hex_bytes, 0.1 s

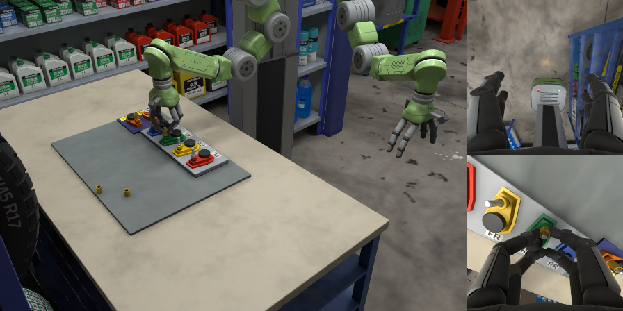R -229 752 1297, 0 100 0, -96 0 28, 10, tips 18 -13 145, 18 13 146, -18 5 143, -18 -6 143. L 533 749 1176, 0 100 0, -86 0 -51, 126, tips 18 74 147, 18 -74 147, -18 -74 147, -18 74 147. Base. Camera 826, -1 55 83, 100 1 0

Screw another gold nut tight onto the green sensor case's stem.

8008007F38018007D0FFF8007A681A80086682680084081A8007C081A800800800800800800000800800800800800800800800800800800800800800800
